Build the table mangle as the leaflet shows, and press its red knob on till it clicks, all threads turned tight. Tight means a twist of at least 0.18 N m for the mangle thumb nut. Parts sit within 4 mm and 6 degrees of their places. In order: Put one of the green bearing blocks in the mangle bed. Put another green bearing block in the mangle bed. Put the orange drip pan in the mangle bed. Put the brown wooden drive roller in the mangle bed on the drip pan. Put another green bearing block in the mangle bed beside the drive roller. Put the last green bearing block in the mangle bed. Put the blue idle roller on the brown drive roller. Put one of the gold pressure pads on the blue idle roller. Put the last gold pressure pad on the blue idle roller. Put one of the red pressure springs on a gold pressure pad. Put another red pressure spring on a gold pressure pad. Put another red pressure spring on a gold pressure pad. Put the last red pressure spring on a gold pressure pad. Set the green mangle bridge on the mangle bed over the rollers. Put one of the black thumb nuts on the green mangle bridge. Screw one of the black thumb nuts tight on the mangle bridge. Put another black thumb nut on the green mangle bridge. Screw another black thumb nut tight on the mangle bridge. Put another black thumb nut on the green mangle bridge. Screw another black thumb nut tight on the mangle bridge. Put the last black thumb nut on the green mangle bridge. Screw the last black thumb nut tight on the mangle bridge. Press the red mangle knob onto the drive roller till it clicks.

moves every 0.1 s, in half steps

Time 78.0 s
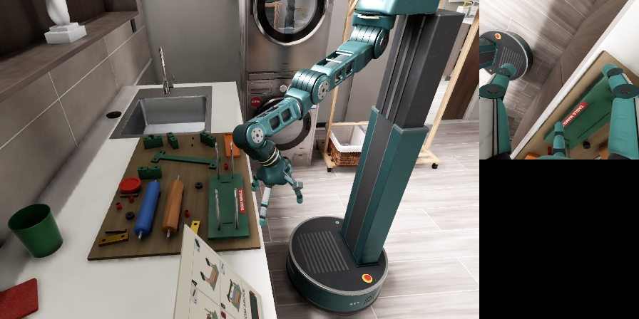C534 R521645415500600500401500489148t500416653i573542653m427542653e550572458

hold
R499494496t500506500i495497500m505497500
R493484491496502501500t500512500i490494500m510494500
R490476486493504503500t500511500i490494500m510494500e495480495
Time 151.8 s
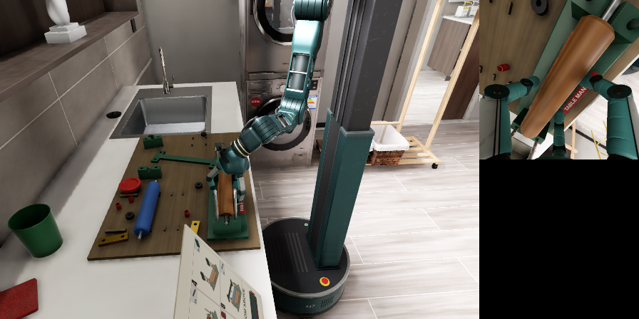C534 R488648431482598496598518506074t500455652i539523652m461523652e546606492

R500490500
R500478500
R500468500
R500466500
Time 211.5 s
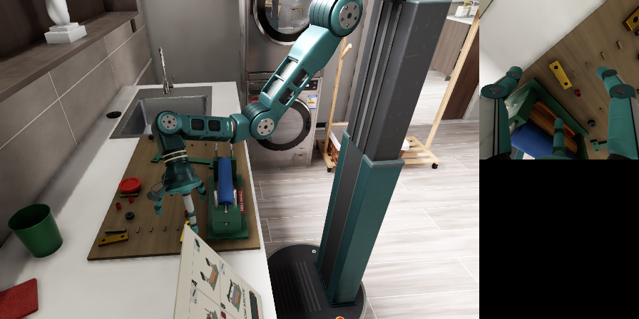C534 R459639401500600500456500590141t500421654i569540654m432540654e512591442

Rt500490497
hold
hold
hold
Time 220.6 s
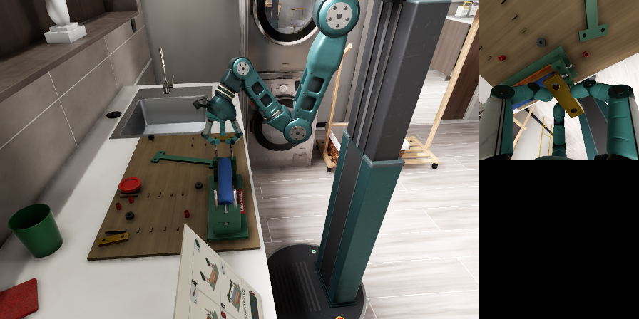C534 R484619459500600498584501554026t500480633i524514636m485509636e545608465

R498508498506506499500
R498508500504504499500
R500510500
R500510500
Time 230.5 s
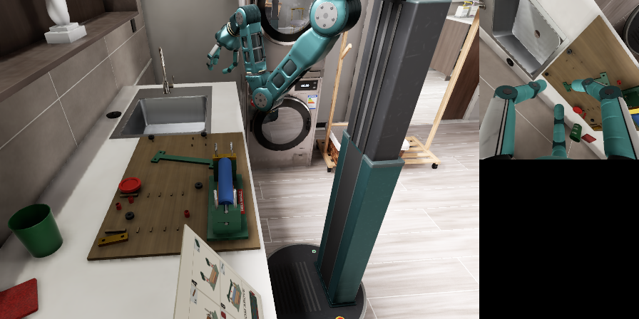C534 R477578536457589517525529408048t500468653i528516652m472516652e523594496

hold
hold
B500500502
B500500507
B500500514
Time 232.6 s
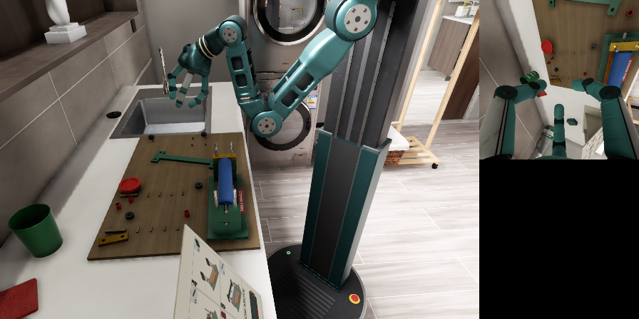C534 R457578448457589484580529448048t500468653i528516652m472516652e517594451

B500500586
B500500586
B500500585
B500500584
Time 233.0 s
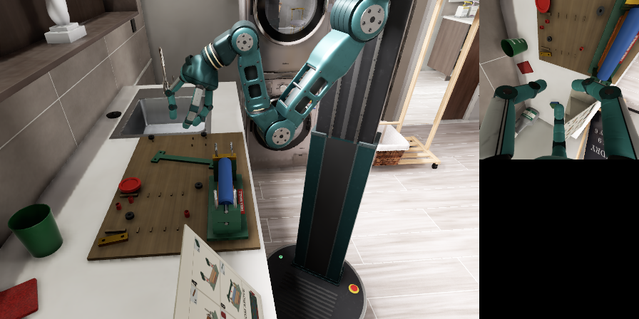C534 R465578417463589474591529470048t500468653i528516652m472516652e523594435

B500500582
B500500580
B500500577
B500500573
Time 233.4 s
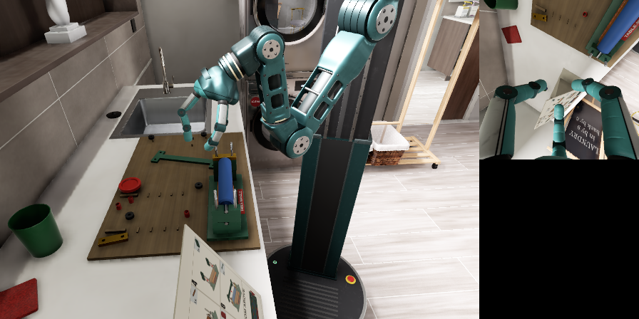C534 R480578391470589466595529492048t500468653i528516652m472516652e532594422

B500500568
B500500563
B500500559
B500500554
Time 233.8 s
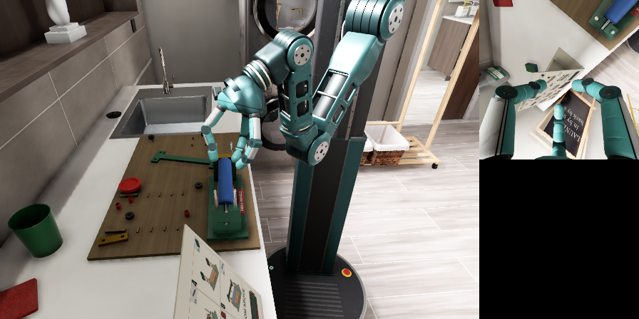C534 R495578374476589461595529509048t500468653i528516652m472516652e541594413

B500500548
B500500541
R498500502 B500500534
B500500528
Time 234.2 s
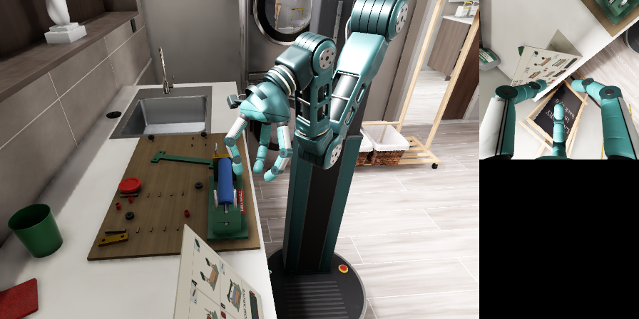C534 R506578364481589458593529520048t500468653i528516652m472516652e548594409

B500500521
B500500514
B500500507
hold
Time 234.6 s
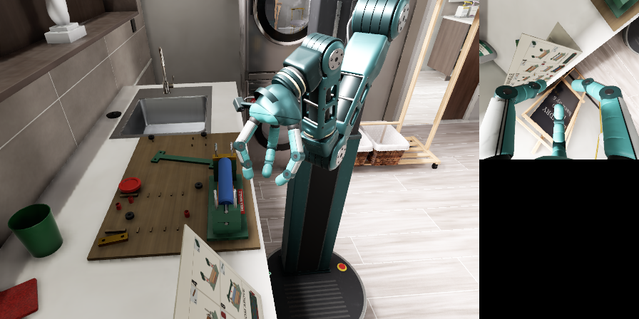C534 R510578362483589458593529524048t500468653i528516652m472516652e551594407

hold
hold
B504500500
B515500500
B530500500
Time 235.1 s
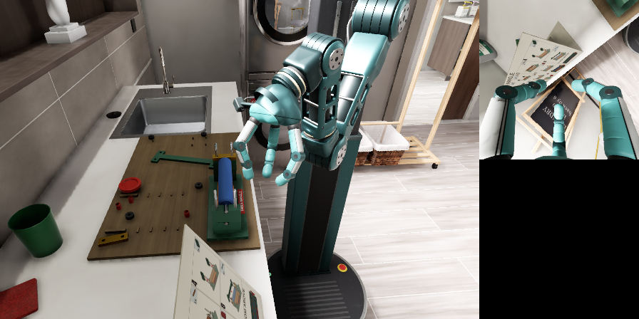C534 R510578360483589457593529524048t500468653i528516652m472516652e551594405

B543500500
B553500500
B559500500
B561500500
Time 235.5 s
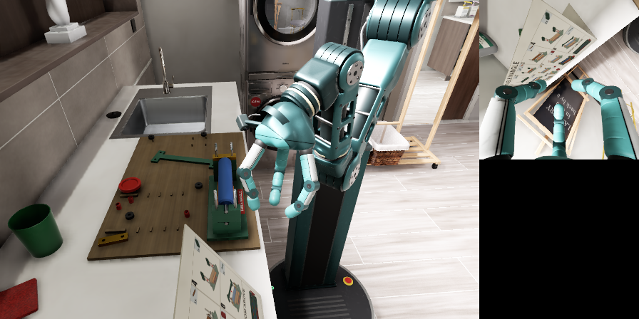C534 R512578338483589458593529524048t500468653i528516652m472516652e553594384

B558500500
B551500500
B541500500
B528500500
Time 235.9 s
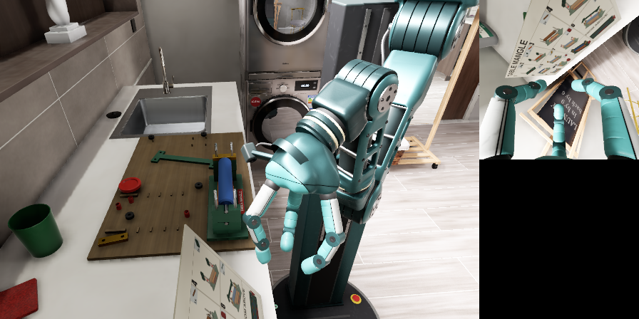C534 R514578315483589458593529524048t500468653i528516652m472516652e554594362

B514500500
hold
hold
hold
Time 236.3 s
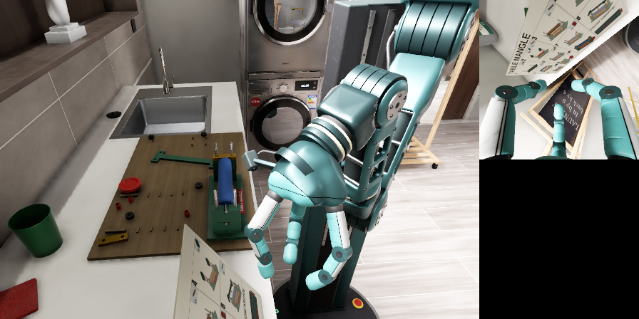C534 R514578312483589458593529524048t500468653i528516652m472516652e555594358

hold
hold
hold
B500500497
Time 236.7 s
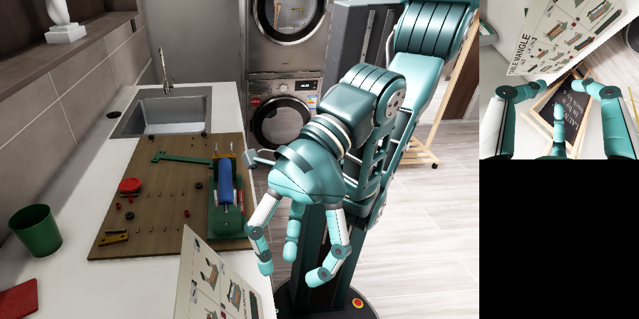C534 R514578312483589458593529524048t500468653i528516652m472516652e555594358

B500500492
B500500484
B500500477
R498500500 B500500470
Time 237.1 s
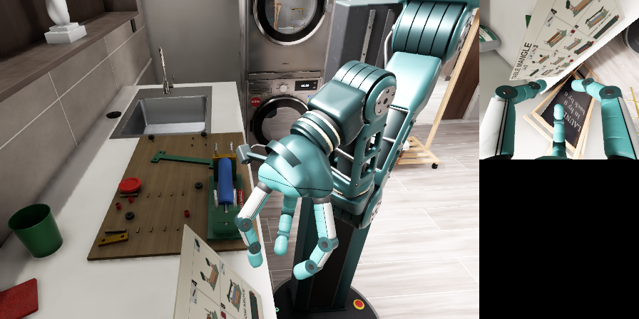C534 R510578316481589458593529520048t500468653i528516652m472516652e552594360

B500500464
B500500457
B500500451
B500500446
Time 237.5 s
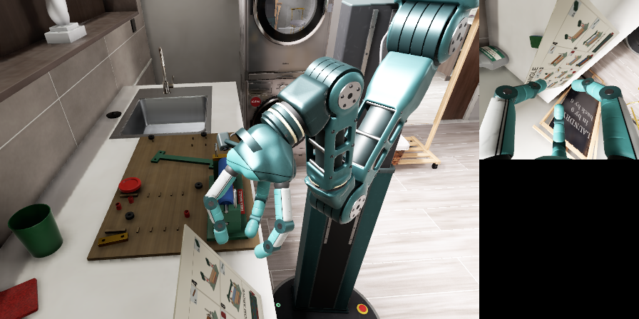C534 R498578326476589461595529509048t500468653i528516652m472516652e545594364

B500500441
B500500436
R498500500 B500500431
B500500427
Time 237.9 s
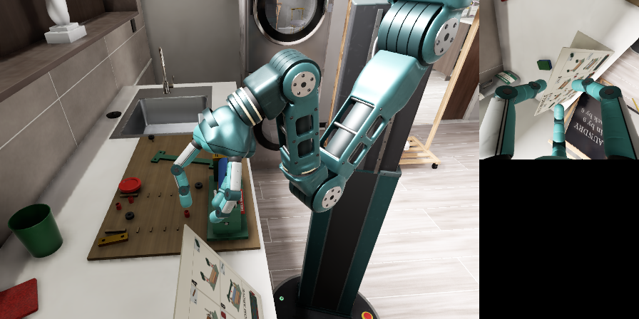C534 R482578344469589466595529491048t500468653i528516652m472516652e536594373

B500500424
B500500421
B500500418
B500500415
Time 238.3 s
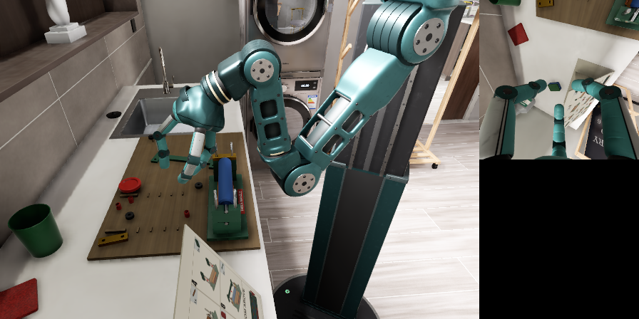C534 R468578370462589474590529469048t500468653i528516652m472516652e527594385

B500500414
B500500414
B500500413
B500500414
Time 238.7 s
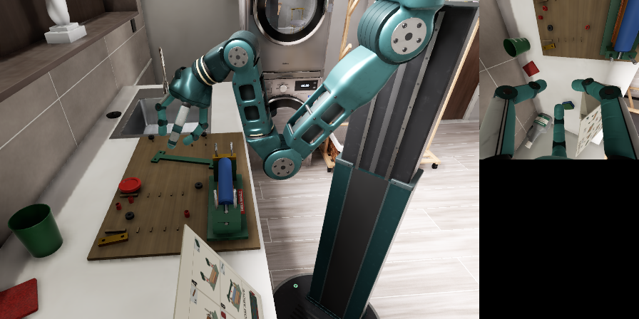C534 R460578401457589485579529447048t500468653i528516652m472516652e521594401

B500500415
B500500417
B500500419
B500500421
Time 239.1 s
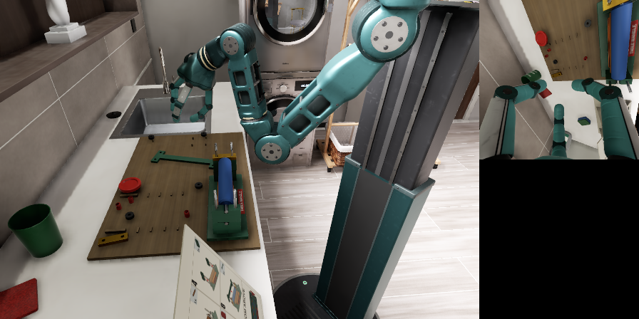C534 R460578433455589496564529429048t500468653i528516652m472516652e520594417

B500500424
B500500429
B500500433
B500500438
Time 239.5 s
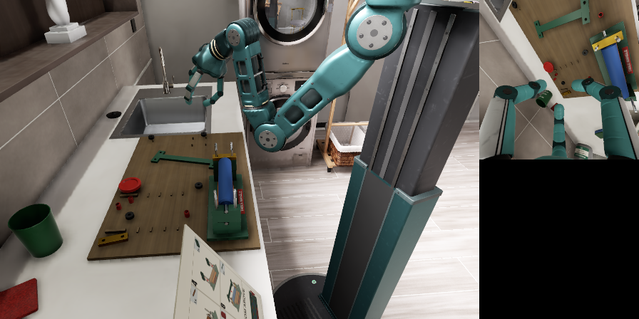C534 R467578459455589505547529417048t500468653i528516652m472516652e521594432

R501500498 B500500443
B500500449
B500500455
B500500461
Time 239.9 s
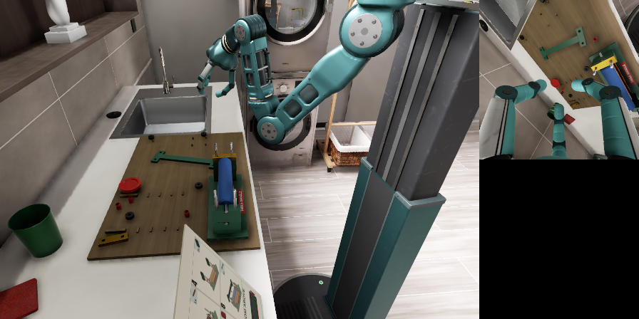C534 R475578477456589513534529410048t500468653i528516652m472516652e525594441

B500500467
R498500498 B500500474
B500500481
B500500488
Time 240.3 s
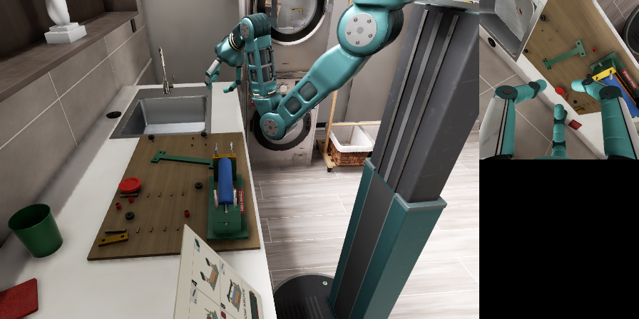C534 R480578486457589516526529408048t500468653i528516652m472516652e527594446

hold
hold
hold
B500500500 E493503
E470511
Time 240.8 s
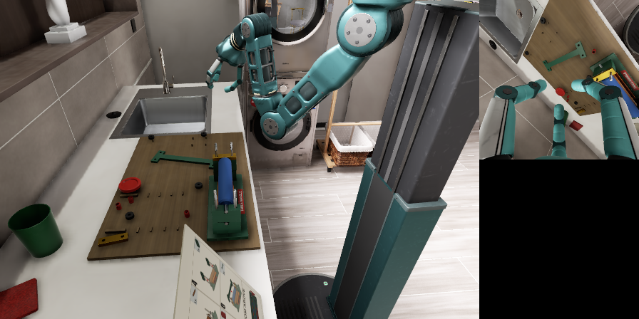C534 R481578487457589517525529408048t500468653i528516652m472516652e527594447

E440523
E414533
E407536
E423530
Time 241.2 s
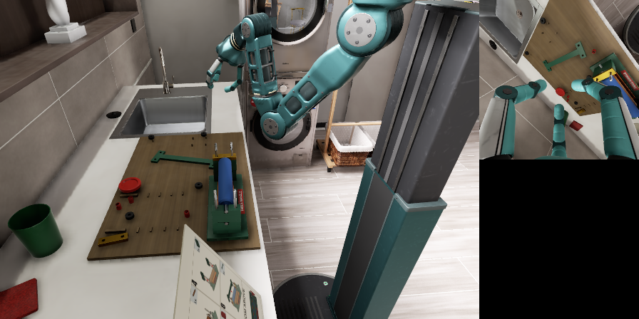C534 R481578487457589517525529408048t500468653i528516652m472516652e527594447

E453519
hold
hold
hold
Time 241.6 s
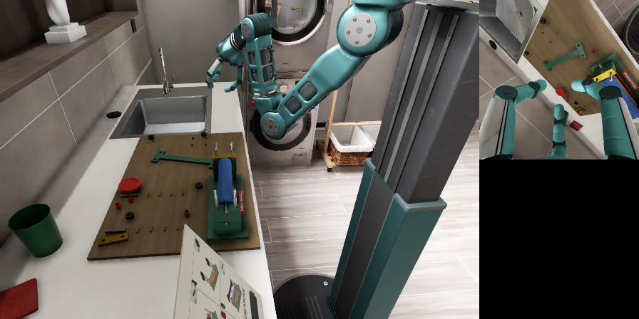C534 R481578487457589517525529408048t500468653i528516652m472516652e527594447

hold
hold
hold
R487490494504496499500t500495500i504502500m496502500
R472480486508490497500t500490500i509505500m491505500
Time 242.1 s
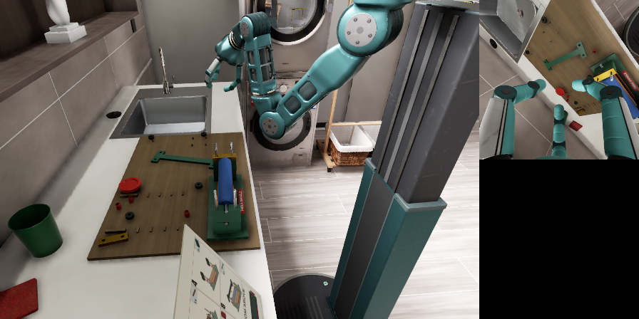C534 R479577486457589517527531409053t500465653i530517652m470517652e526594447

R447486476506484494500t500485500i513508500m487508500
R426502464503480490500t500483500i515509500m485509500
R407514449501474489500t500483500i516509500m484509500
R395522438501470489500
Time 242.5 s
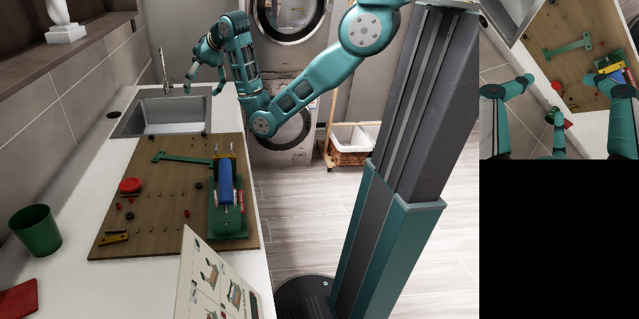C534 R463578477462591512544530415095t500444653i548528652m452528652e518590443

R392530429501470489500
R395536421500470487500i502501500
R403540413500472487500
R410542408501472489500
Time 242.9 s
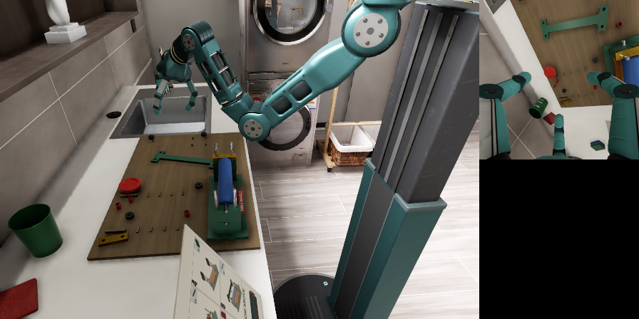C534 R441586460469595505564525427102t500441653i551530652m449530652e510587433

R415544404501472489500
R422548400501472489500
R431550395501474489500
R436554391501474491500
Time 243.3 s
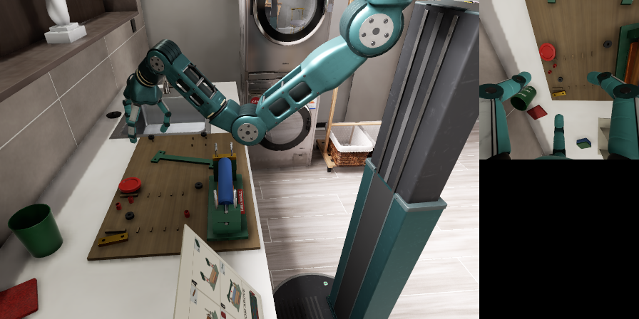C534 R425596438478597501579518442102t500441653i552530652m448530652e504584423

R443554388501474491500
R451556386502474489500
R458558383502474489500
R463558384501474491500
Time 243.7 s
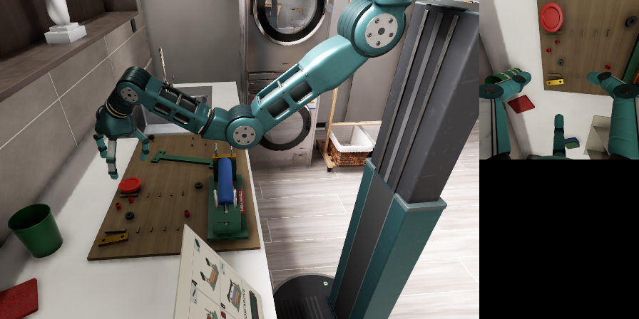C534 R415608413487599499590512459102t500441653i552530652m448530652e500580412

R470556388499476492500
R476550396500478494500
R479540414500482494500
R481532432501486496500
